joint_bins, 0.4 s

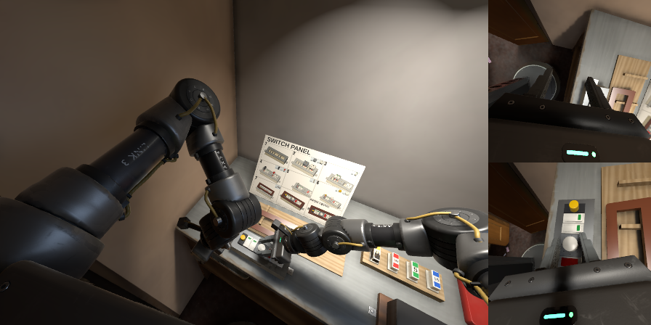R joints 67 16 -122 91 -10 -5 -119, 423 40 73, -1 69 -72, 100 2 0, 37. L joints 94 -1 -133 133 -73 -16 116, 331 206 184, 9 34 -94, 97 -24 0, 64. Torso joints 935. Base. Camera 129 23 794, 68 20 -70, 28 -96 0

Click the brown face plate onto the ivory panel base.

132 130 129 135 125 125 131 107 128 128 128 128 128 128 128 148 128 128 128 128
